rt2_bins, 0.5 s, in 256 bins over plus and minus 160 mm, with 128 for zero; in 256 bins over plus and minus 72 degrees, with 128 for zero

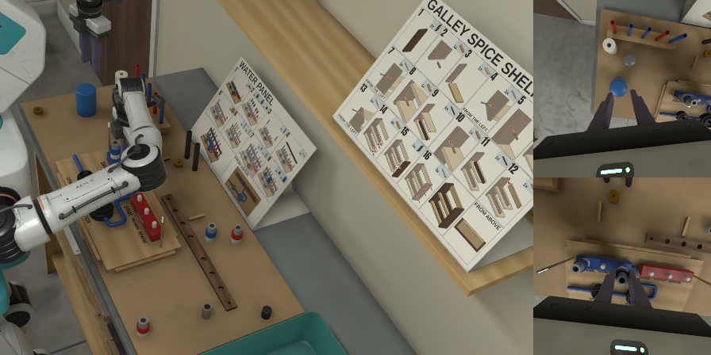R 433 63 110, -1 0 -100, 1 -100 0, 28. L 451 413 203, 0 0 -100, 30 -95 0, 40. Base. Camera -77 -1211 1452, 44 57 -69, 87 -48 15

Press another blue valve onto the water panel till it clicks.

0 128 128 118 128 128 128 255 128 128 128 128 128 128 176 128 128 128
